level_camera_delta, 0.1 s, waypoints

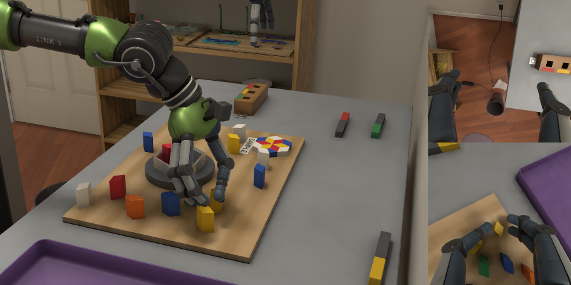R -8 414 682, 19 84 -50, -72 -23 -66, 25, tips 0 -22 145, 12 21 147, -12 21 147. L 130 344 1429, 10 99 4, -34 7 -94, 126, tips 0 75 145, 12 -74 147, -12 -74 147. Camera 491, 0 43 90, 100 0 0

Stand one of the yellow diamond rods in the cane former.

R499521499500500500501t500500500i500500500m500500500 L500500499500500500500
